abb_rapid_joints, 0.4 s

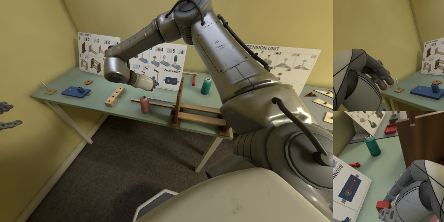R joints 106 40 -111 84 -94 101 35, 655 -242 139, 63 -42 -66, -70 -68 -23, 0, tips 17 40 134, 18 63 136, 7 49 68, -11 46 60. L joints 18 55 -15 134 12 -62 73, 632 307 204, 63 -28 -73, -78 -24 -58, 45, tips 14 -20 134, 25 -81 135, 7 -81 135, -11 -82 132. Torso joints 577. Base. Head -30 47. Camera 124 -39 515, 59 -34 -73, -50 -87 0
T_ROB_R: MoveAbsJ [106.1,40.2,-110.8,84.4,-94.3,101.1,35.5], vmax, fine, tool0;
T_ROB_R: g_MoveTo 0.1;
T_ROB_R: Set_thumb [16.8,39.5,133.8];
T_ROB_R: Set_index [18.0,63.0,135.7];
T_ROB_R: Set_middle [6.9,48.5,67.7];
T_ROB_R: Set_ring [-10.7,46.4,60.0];
T_ROB_L: MoveAbsJ [18.0,54.8,-14.5,134.1,11.7,-62.3,72.6], vmax, fine, tool0;
T_ROB_L: g_MoveTo 45.2;
T_ROB_L: Set_thumb [13.6,-19.8,133.6];
T_ROB_L: Set_index [24.8,-81.5,135.0];
T_ROB_L: Set_middle [6.5,-81.0,134.9];
T_ROB_L: Set_ring [-11.1,-82.2,131.6];
Set_torso [577.0];
Set_base [0.0,0.0,0.0];
Set_head [-29.9,47.0];

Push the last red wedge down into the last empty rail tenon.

T_ROB_R: MoveAbsJ [106.0,41.1,-117.2,77.2,-74.4,106.1,51.2], vmax, fine, tool0;
T_ROB_R: Set_thumb [20.8,68.5,120.8];
T_ROB_R: Set_index [22.9,30.8,119.7];
T_ROB_R: Set_middle [6.9,48.5,67.6];
T_ROB_R: Set_ring [-10.6,45.6,60.7];
T_ROB_L: MoveAbsJ [18.1,54.8,-14.6,134.2,11.7,-62.4,72.6], vmax, fine, tool0;
T_ROB_L: g_MoveTo 45.4;
T_ROB_L: Set_thumb [13.4,-19.7,133.6];
T_ROB_L: Set_index [24.8,-81.6,135.0];
T_ROB_L: Set_middle [6.5,-81.6,134.9];
